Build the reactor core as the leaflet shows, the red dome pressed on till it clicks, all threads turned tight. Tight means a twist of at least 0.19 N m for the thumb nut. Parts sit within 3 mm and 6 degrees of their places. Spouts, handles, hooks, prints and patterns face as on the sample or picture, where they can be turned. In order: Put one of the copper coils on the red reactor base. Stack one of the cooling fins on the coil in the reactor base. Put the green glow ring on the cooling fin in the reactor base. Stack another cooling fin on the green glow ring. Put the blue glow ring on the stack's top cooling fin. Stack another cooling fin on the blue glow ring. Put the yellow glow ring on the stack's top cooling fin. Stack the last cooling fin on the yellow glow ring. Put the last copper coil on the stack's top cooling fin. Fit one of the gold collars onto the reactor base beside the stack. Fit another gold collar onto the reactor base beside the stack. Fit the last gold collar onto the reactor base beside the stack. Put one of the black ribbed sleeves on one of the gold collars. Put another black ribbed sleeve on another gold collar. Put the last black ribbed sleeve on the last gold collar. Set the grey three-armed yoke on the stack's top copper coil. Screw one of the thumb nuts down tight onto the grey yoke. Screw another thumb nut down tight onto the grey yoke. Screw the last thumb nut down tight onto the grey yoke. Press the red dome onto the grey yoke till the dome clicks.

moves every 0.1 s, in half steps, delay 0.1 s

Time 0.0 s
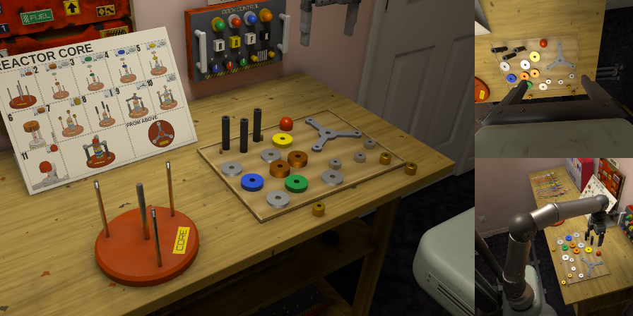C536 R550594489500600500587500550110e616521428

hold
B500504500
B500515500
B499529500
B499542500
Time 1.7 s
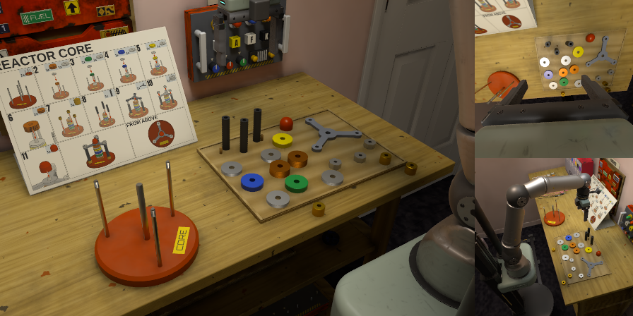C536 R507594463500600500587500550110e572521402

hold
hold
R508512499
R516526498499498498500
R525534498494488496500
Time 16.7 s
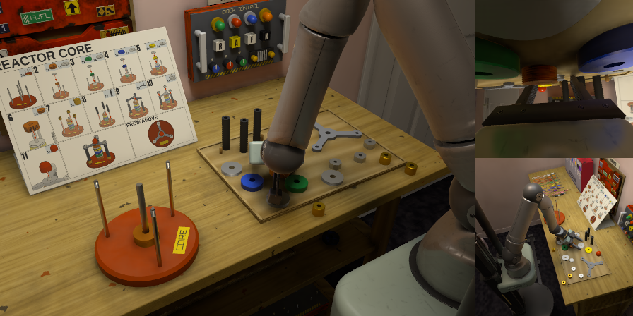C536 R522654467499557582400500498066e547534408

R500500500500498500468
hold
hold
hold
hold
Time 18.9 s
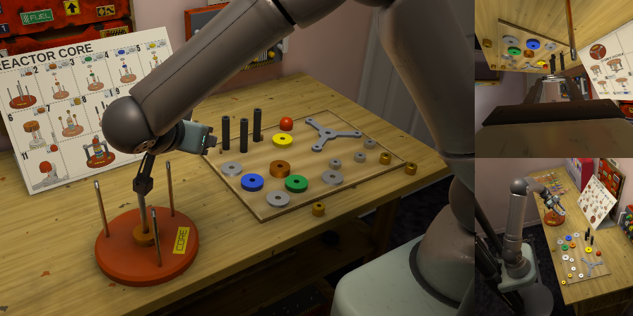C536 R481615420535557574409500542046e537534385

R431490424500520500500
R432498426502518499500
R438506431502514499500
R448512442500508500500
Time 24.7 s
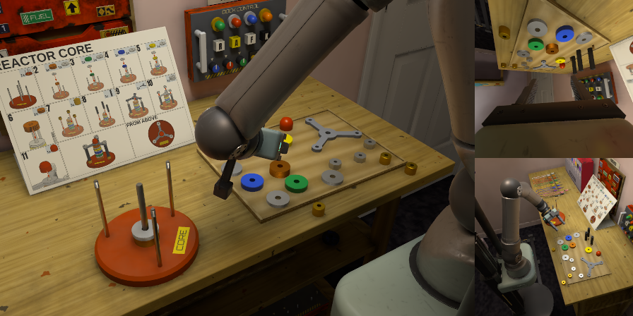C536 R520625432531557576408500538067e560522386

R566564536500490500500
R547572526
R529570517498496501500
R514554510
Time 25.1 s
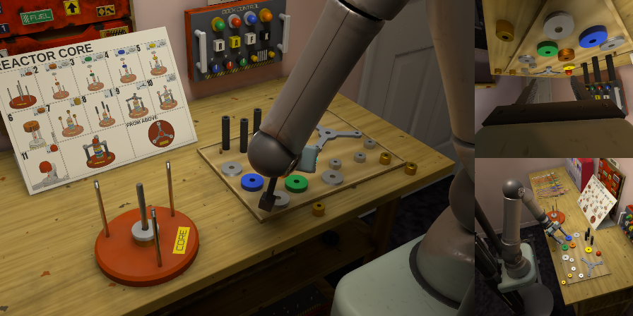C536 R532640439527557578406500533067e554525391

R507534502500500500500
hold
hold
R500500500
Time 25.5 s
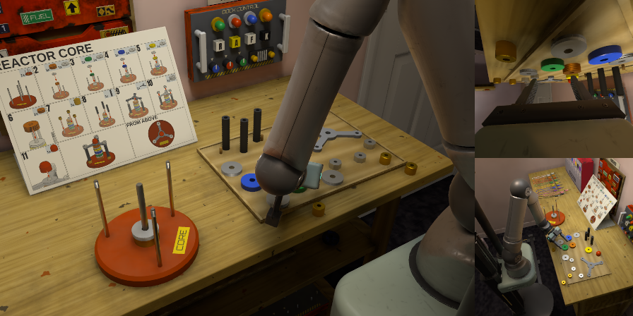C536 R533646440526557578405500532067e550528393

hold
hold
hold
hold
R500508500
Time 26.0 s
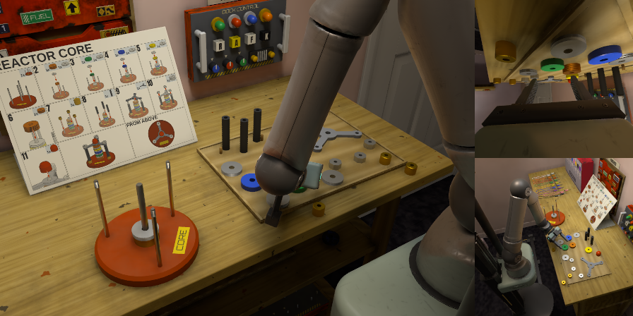C536 R533646440526557578405500532067e550528393

R500518500
R500526500
R500530500
R500526500
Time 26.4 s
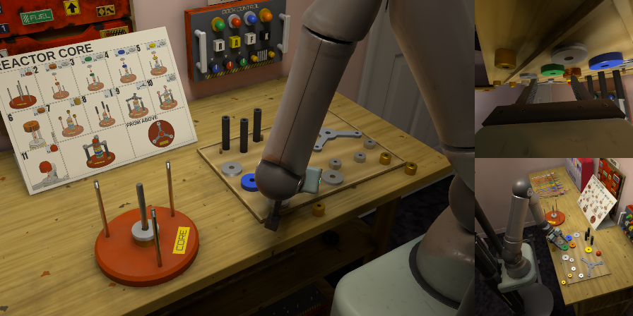C536 R534651440526557578405500532067e544531395

R500516500
R500506500
hold
hold
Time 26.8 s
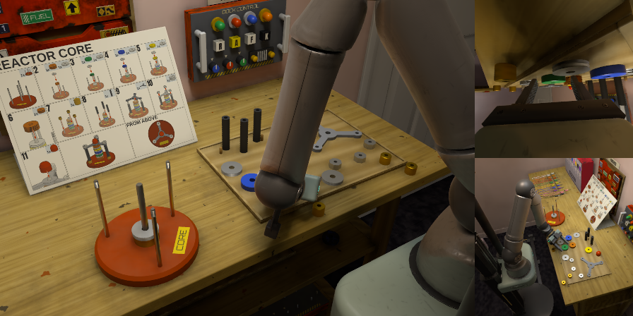C536 R533654440526557578405500532067e542533395

R500500500500500500468
hold
hold
hold
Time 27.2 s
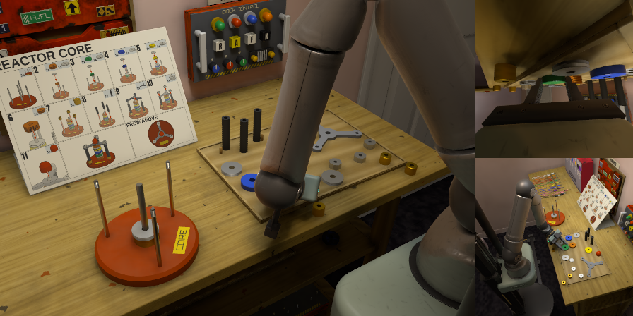C536 R533654440526557578405500532045e542533395

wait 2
R500488500
R497472497
R484450491
R469434483500502500500
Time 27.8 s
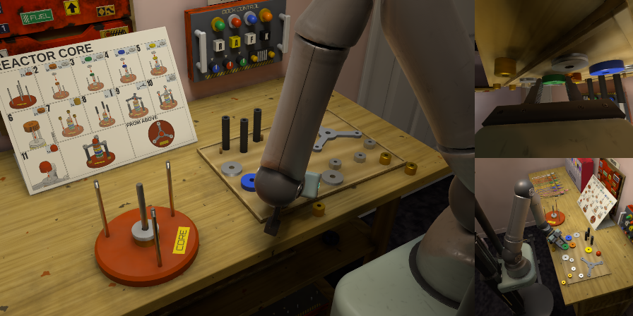C536 R533649440526557577405500532045e548529393

R452430472500506500500
R439436464500508500500
R431442461500508500500
R429448459502508499500
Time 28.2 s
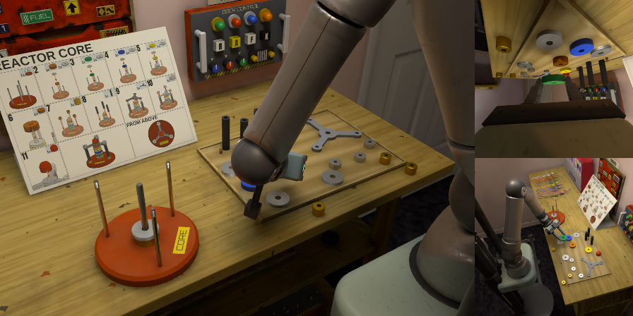C536 R521634433529558576407500536045e554525388

R424454459502510499500
R422458458500510500500
R423460455500508500500
R423462455500508500500
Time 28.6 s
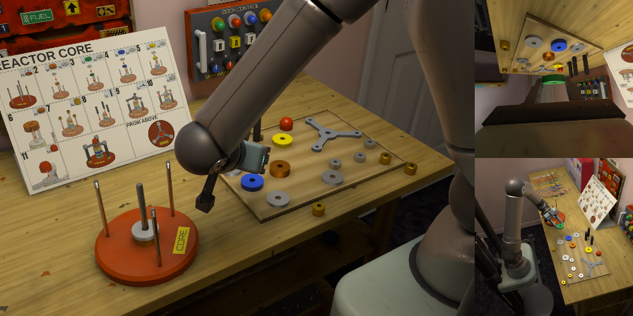C536 R505624423535558574410500543045e548528386

R419466456500510500500
R419468456502510499500
R418474454502508499500
R418478453500508500500
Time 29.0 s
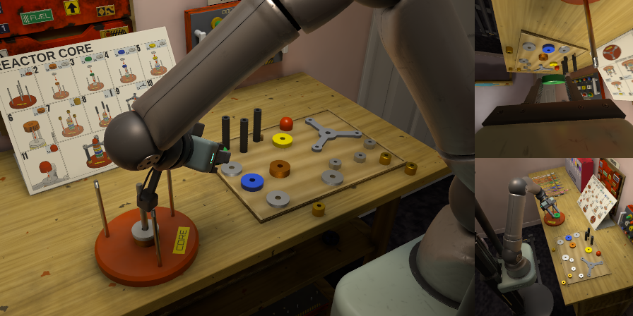C536 R487616412541557571413500550045e536535383

R416486453500508500500
R416494453500508500500
R424504459
R438510467503502501500
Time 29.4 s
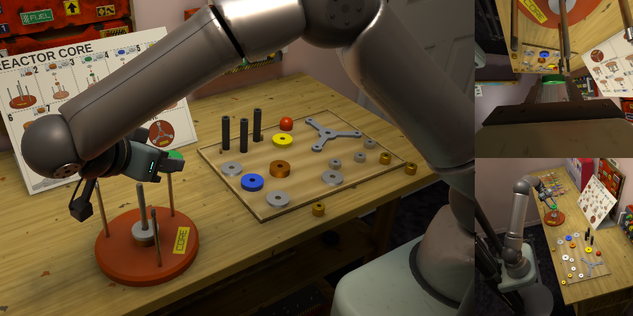C536 R468614401545557568416501555045e522548379

R461516480
R482518490500500500500
R494510496
hold
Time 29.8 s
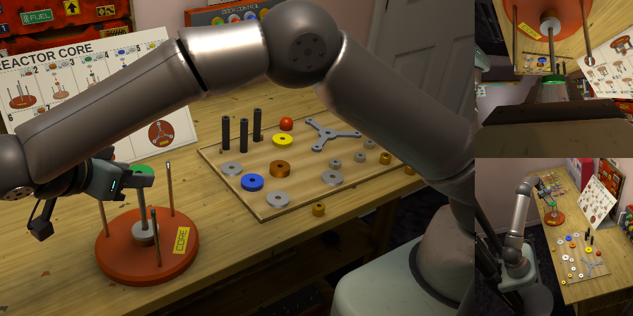C536 R461617397546557568417500556045e517554377

hold
R501500502
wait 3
R500502500
R500506500
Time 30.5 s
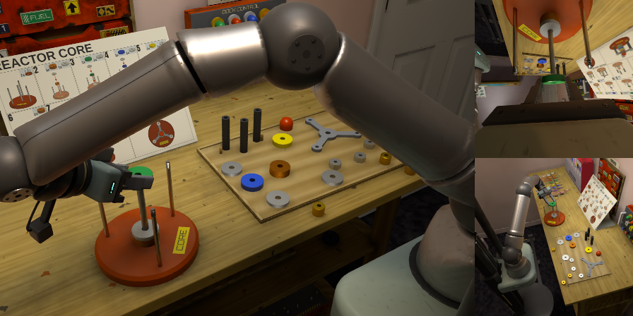C536 R461617397546557568417500555045e517554377

R501508502
R501510502
R500510500
R500508500
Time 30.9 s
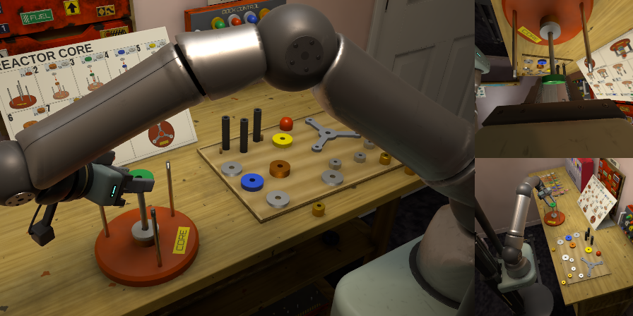C536 R461620397546557568417500555045e517554377

R500504500
hold
hold
R500508500
R500520500
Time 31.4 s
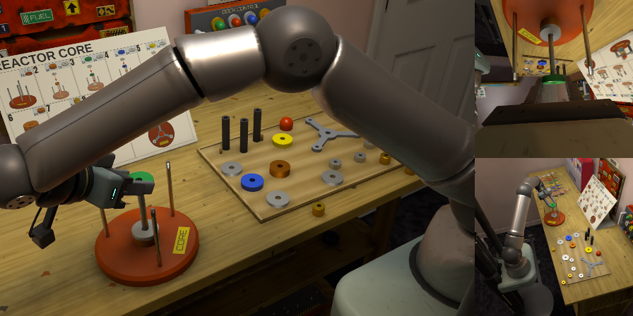C536 R461620397546557568417500555045e517555377

R500540500
R500556500
R500566500
R500568500
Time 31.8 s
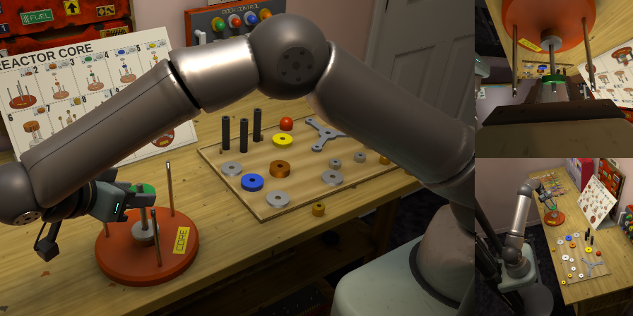C536 R461630397546557568417500556045e513559377

R500560500
R500548500
R498530501
R500518500
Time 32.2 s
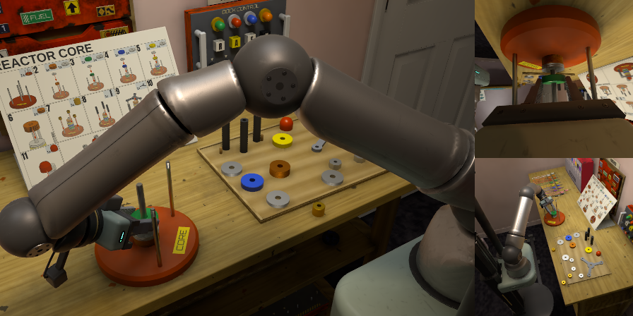C536 R461642397546557568417500555045e510565377

R500508500
R500502500500500500517
hold
hold
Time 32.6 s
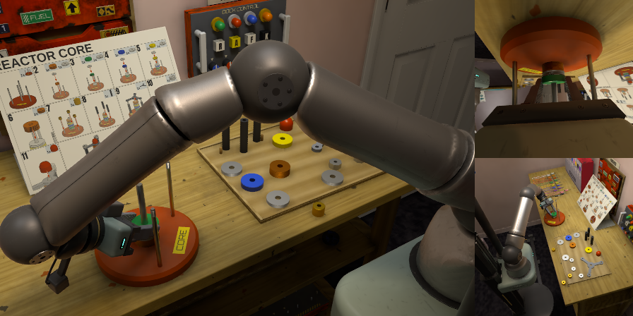C536 R461644397546557568417500556062e510565377

hold
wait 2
R501486502
R501466504500502500500
R507438508500508500500e515474514
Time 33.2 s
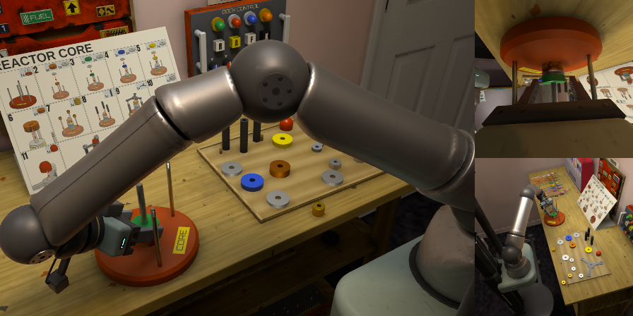C536 R461642398546557568417500556062e511563377

R512418517500516500500
R525414534500526500500
R537422551500532500500
R547446568500536500500
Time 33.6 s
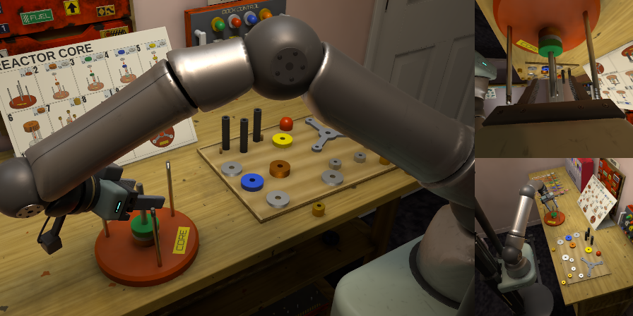C536 R465625403555557561426500567062e516556383

R557468579500536500500
R559492583500536500500
R561506583500536500500
R559518583500536500500
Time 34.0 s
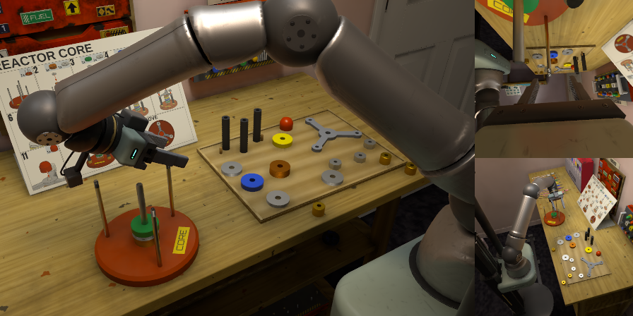C536 R477619421570558543448500585062e521552394

R558526581500534500500
R556534580500528500500
R555540578500520500500
R551552573500510500500
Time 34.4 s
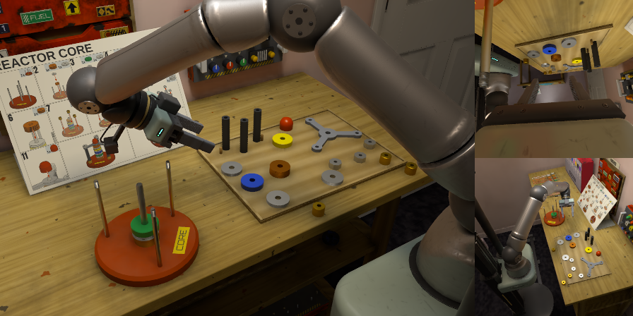C536 R490625439578558525469500595062e524553406

R547564566
R534572549500500500500
R522570533
R510554518
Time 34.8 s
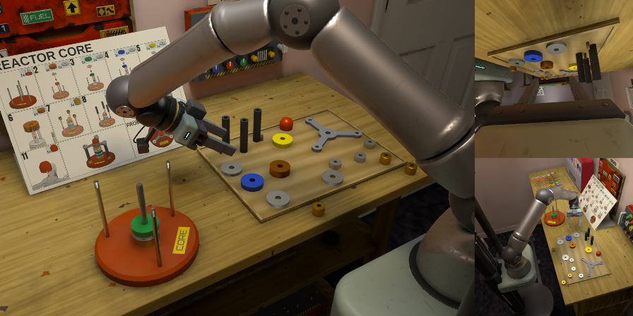C536 R499640452579557523472500596062e524558413

R504534505
R500516500
R500504500
R500500500
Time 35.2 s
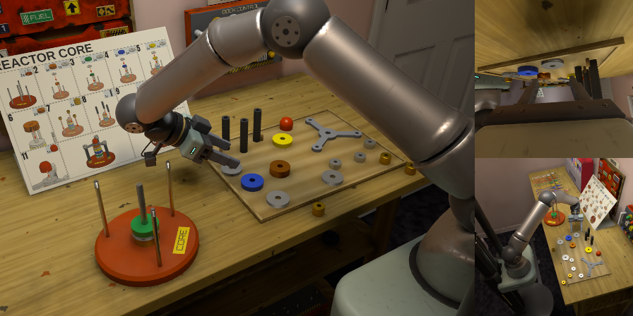C536 R500646454578558523472500596062e522560414

hold
hold
R500508500
R500518500
R500528500
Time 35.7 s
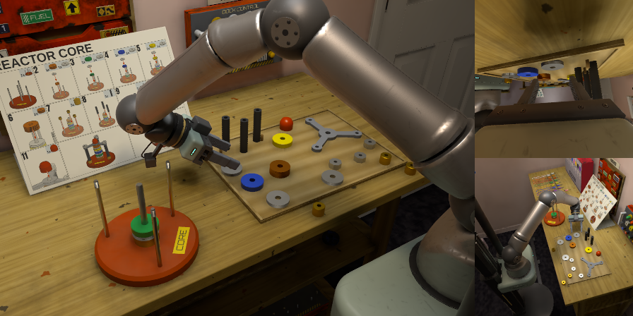C536 R500648454578558523472500596062e522561414

R500532500
R500524500
R500514500
R500508500
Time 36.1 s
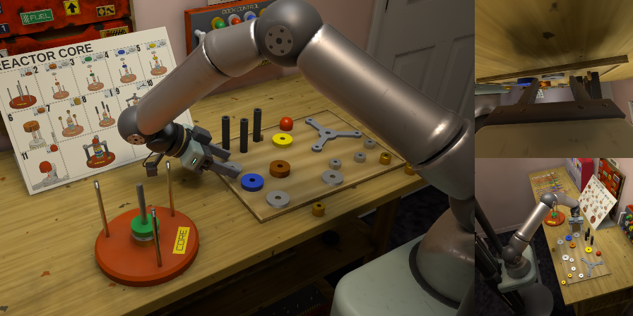C536 R500653454578558523472500596062e520564415

hold
hold
R499498498500500500472
hold
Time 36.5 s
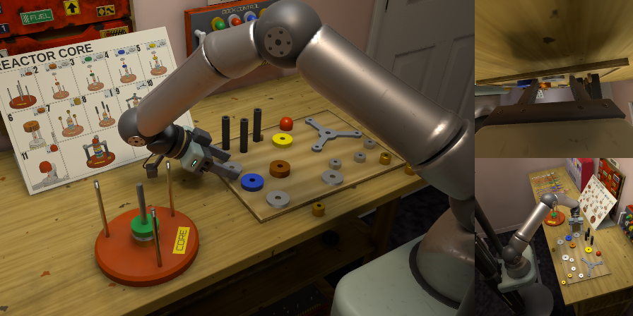C536 R500654454578558523472500596044e520564415

R500500500
hold
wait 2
R500488500
R499470496
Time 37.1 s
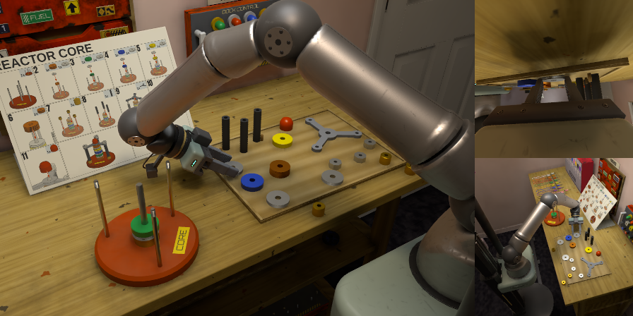C536 R500654454579557523472500596043e521564415

R491448486
R483430474
R474422462500498500500
R468420456500494500500
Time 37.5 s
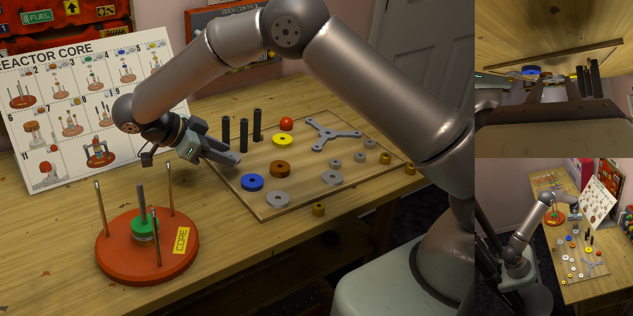C536 R497641450578558523472500596043e523557410

R464424451499484498500
R462430446499474498500
R458438441502468499500
R455446437502466499500
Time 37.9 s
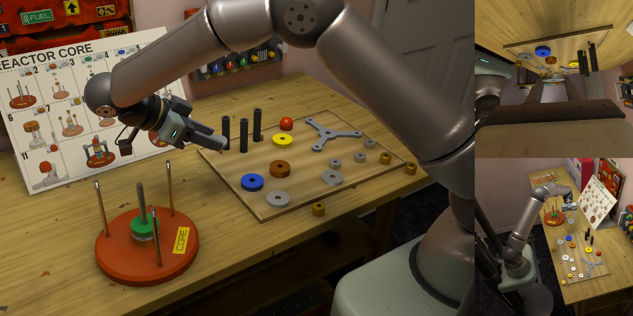C536 R489624438574558535458500591043e525549400

R450458431500466500500
R447468427500468500500
R446474424500466500500
R445484422500466500500
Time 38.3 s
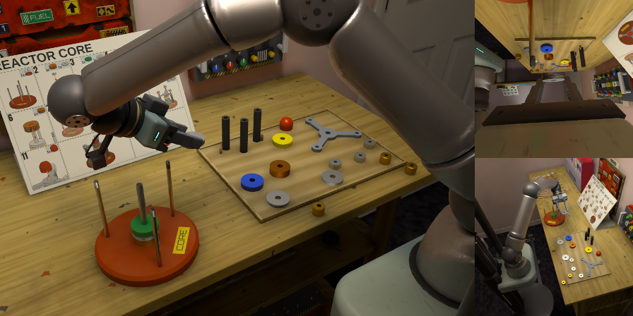C536 R478616422563558553436500577043e524547390

R445492422500468500500
R443498422500470500500
R450506429500476500500
R459514442500486500500
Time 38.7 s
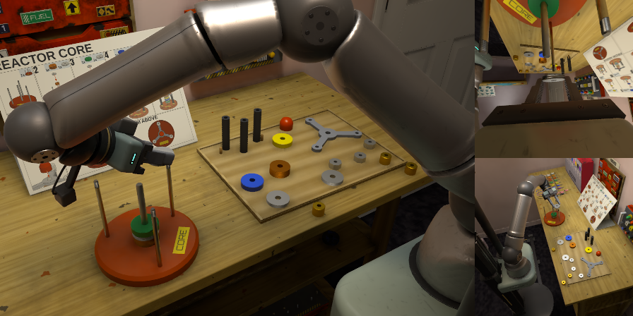C536 R466614404548558566419500559043e521550380

R473518465
R488516483
R496510495
R499504498
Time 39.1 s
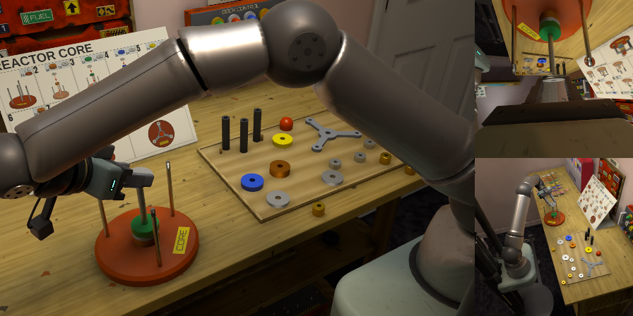C536 R461617397546557568417500556043e517554377

hold
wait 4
R500502500
R500504500
R502508499
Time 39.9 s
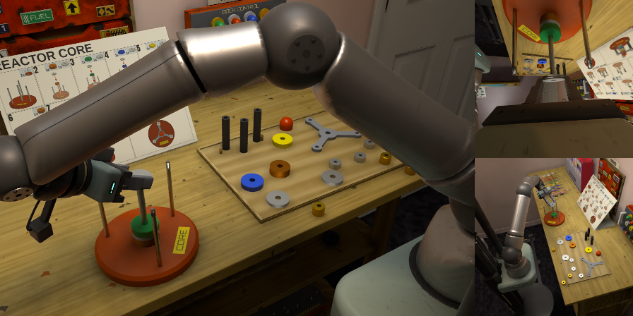C536 R461618397546557568417500556043e517554377

R502510499
R500510500
R498508501
hold
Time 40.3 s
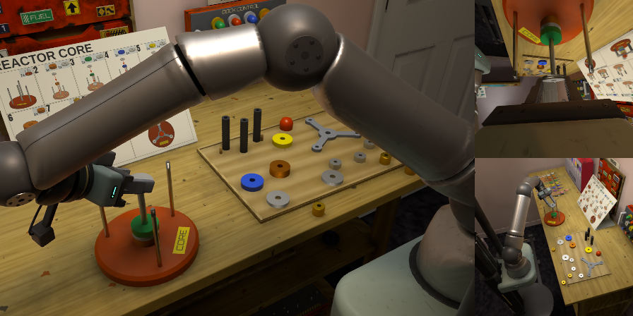C536 R461620397546557568417500556043e517555377

hold
R500500500
hold
R500506500
R500518500e494508508
R500538500
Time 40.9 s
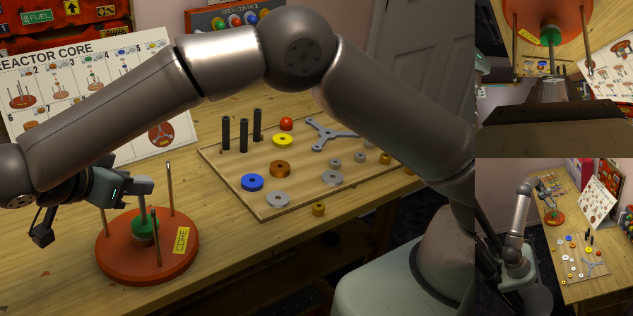C536 R461621397546557568417500556043e516555378

R500560500
R500570500
R500566500
R500552500
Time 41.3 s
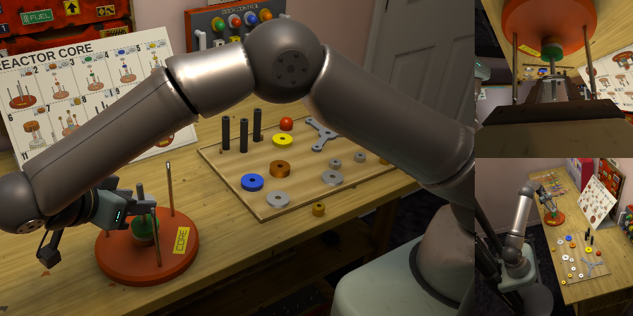C536 R461634397546557568417500556043e512561378

R500534500
R500516500
R500506500
R500502500500500500517
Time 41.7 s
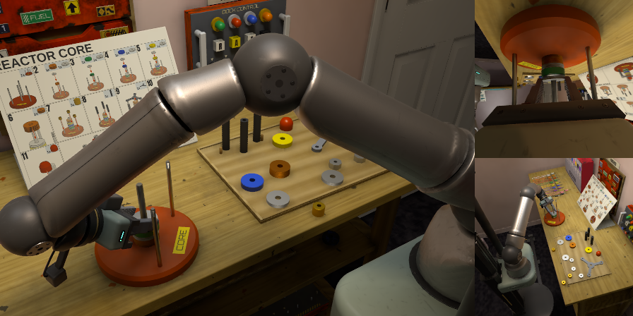C536 R461641397546557568417500556043e511564378

hold
hold
hold
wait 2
R503484501
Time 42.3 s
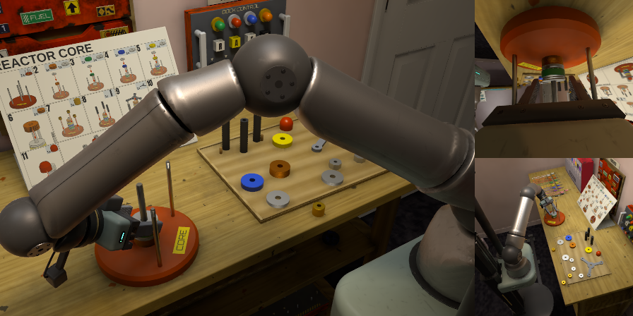C536 R461641397546557568417500556060e511564378

R506466504498500501500
R518446515495500504500
R533432529490502508505
R551434544479504514500
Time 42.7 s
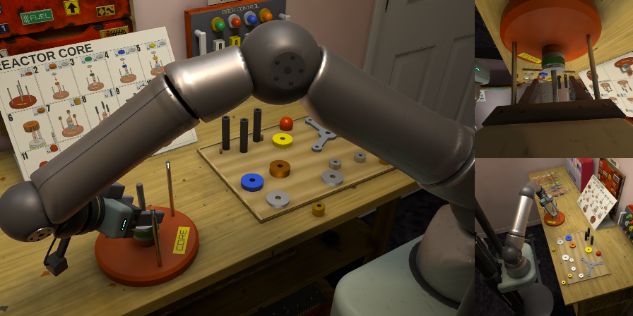C536 R464632400545560566417500556060e518553381

R562450555472506518500
R570464560472508523500
R573474563472508523500
R575484563470508523500
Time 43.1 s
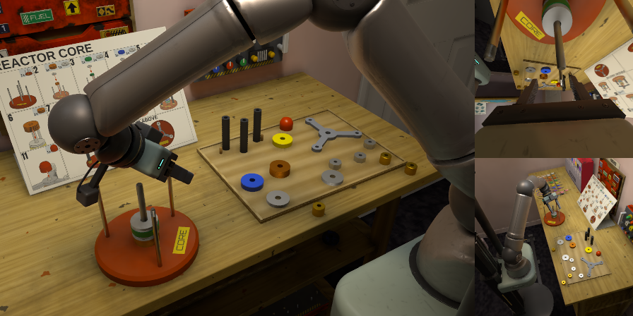C536 R478622412537578551420499560065e540534392

R573492563470506523500
R573500563472506523500
R572510562472508523500
R569526557473508524500
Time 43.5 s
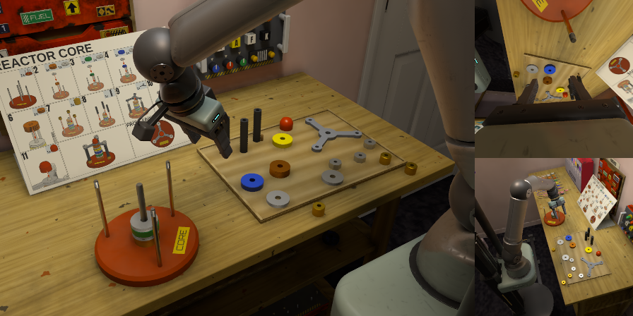C536 R494621427524592530423500564065e561523397

R563542552473506524500
R552560545473506524500
R540576537474506524500
R527584522481506517500
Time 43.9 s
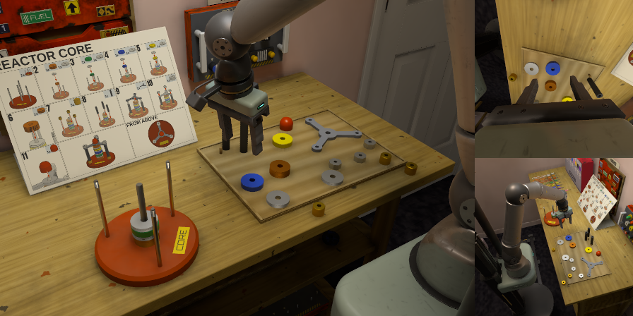C536 R507632438507599508426500568065e570522402

R515580512489504510500
R506558506496500506500
R503534501499500503500
R500516500
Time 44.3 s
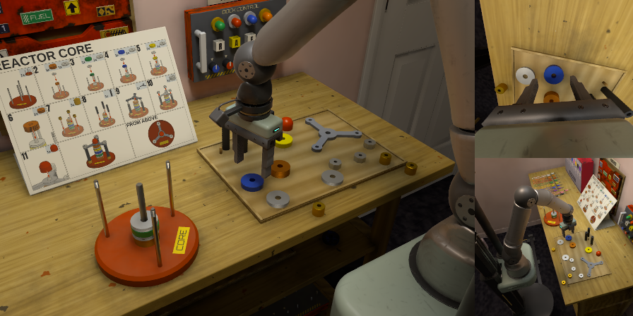C536 R510647440500600500428500569065e567525410

R500506500
hold
hold
hold
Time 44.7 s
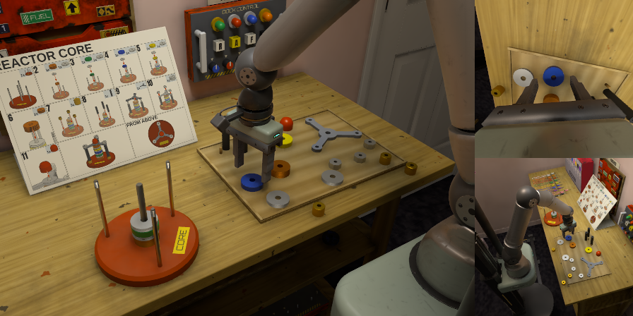C536 R510648440500600500428500569065e567526410

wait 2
R500508500
R500518500
R500528500
R500530500
